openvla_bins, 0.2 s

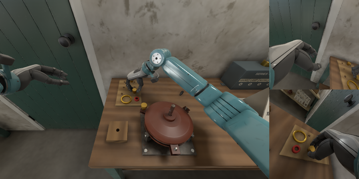R 0 0 558, 0 73 68, -94 -24 25, 21, tips 15 28 124, 24 64 125, 7 64 125. L -278 -41 403, 63 18 76, 57 56 -60, 34, tips 15 -22 124, 23 -72 126, 6 -71 126. Base. Head 0 43. Camera 415, 0 -73 -68

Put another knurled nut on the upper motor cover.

128 128 128 128 128 128 57 128 125 128 128 131 128 128 126 128 128 128 128 128 128 128 91 128 128 128 128 128 128 128 128 128 128 128 128 128 128
